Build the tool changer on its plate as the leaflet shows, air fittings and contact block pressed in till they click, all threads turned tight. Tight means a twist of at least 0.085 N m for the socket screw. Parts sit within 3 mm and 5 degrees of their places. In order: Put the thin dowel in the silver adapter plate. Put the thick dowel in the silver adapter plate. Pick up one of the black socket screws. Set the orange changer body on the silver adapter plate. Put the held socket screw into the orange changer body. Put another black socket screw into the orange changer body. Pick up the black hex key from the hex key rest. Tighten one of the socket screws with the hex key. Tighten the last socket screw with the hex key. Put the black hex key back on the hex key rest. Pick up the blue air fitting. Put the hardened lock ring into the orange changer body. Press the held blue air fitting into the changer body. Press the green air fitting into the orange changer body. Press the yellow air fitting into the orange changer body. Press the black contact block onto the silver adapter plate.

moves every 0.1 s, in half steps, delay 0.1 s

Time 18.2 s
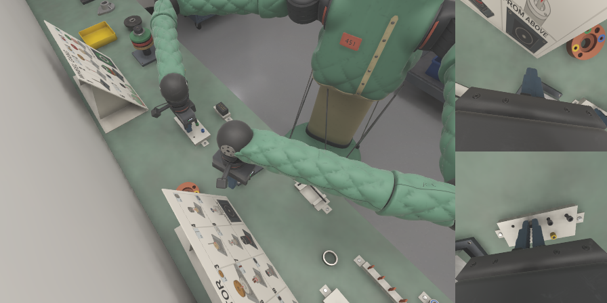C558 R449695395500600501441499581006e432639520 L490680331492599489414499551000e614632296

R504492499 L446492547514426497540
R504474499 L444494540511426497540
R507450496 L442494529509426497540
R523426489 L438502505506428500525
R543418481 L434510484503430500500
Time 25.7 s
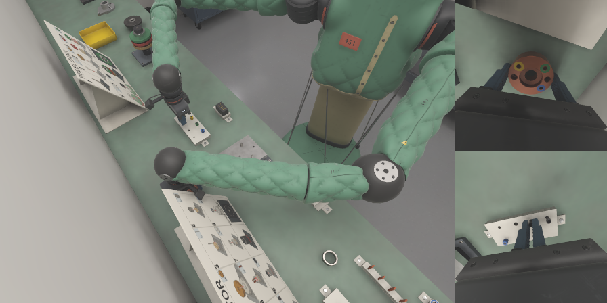C558 R444692402500600500441500581008e434635528 L454698329500600500419500442080e581643317

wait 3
L507466513
L511434526499498501500
L518410538499486501500
L528406548500472500500
L538420547501454499500
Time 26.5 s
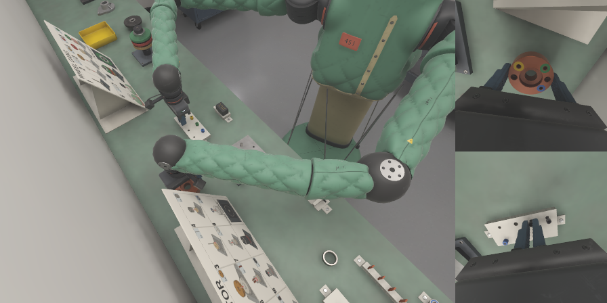C558 R444692402500600500441500581008e434635528 L455688334499600499422499438080e582638315

L543446542501438499500
L545470532500428500500e510514493
L544486525500424500500e513526493
L545496523503424500500e514526492
L544496525501426501500
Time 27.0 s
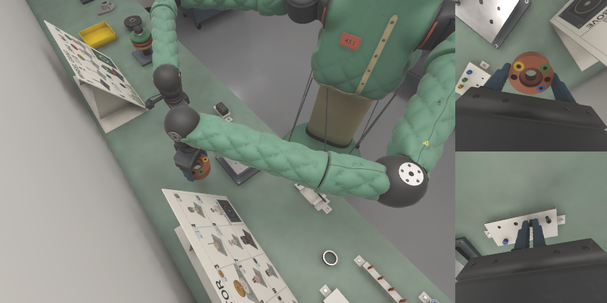C558 R444692402500600500441500581008e434635528 L466676344500600499467499406080e587636311

L542494523500428500500
L542494523501428499500
L542496523501428499500e511496492
L544496522500426500500e516480487
L542494523500426500500e519486488
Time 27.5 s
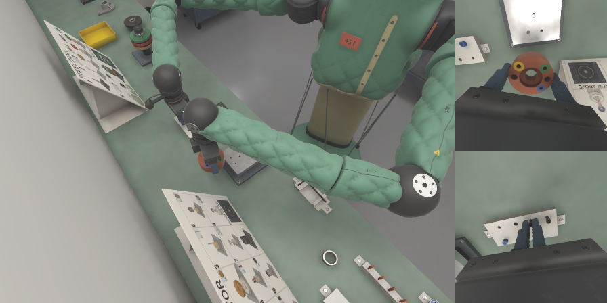C558 R444692402500600500441500581008e434635528 L478676351500600500541500409080e596637305

L544494522500426500500
L544496525500426500500
L542496523500426500500
L544496522501426499500
L542494523501426499500e514494492
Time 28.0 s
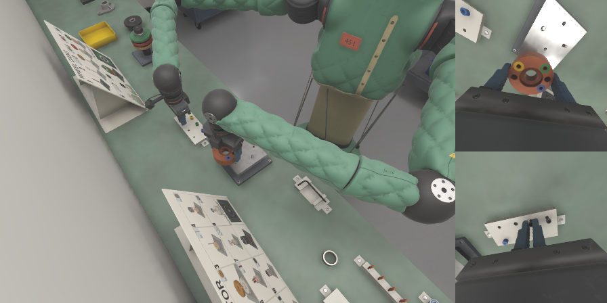C558 R444692402500600500441500581008e434635528 L489676357500600500590500456080e602639302

L542494523500428500500e517474489
L544496522500426500500e516482490
Re497500491 L544502525500426500500e513504493
L541510522500430500500e514520495
L532520516500442500500e513526496
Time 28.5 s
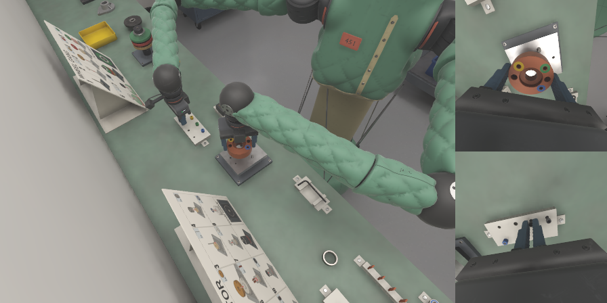C558 R444692402500600500441500581008e434634528 L500677363500600499597500523080e608637299

L522528512501462499500e506530500
L513518507501482499500e497516503
L506504503500494500500
hold
hold
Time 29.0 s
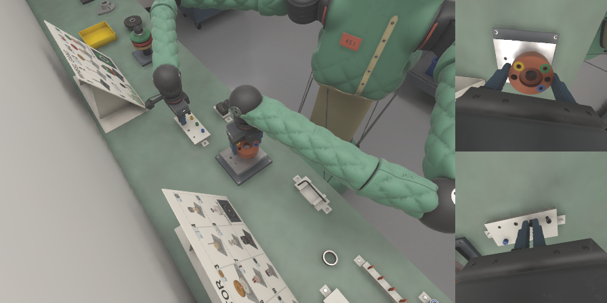C558 R444692402500600500441500581008e434634528 L503682365500600500589500546080e610640298

hold
L503498503
L503502503
L503504503
L503504500
L503506500
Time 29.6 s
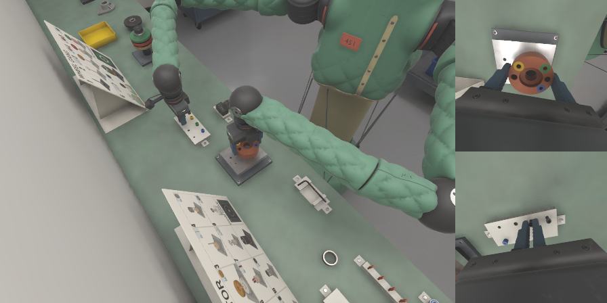C558 R444692402500600500441500581008e434634528 L503683365500600500589500546080e610640298

L503506500
L501506501
L501504501
L504506501
L504504501
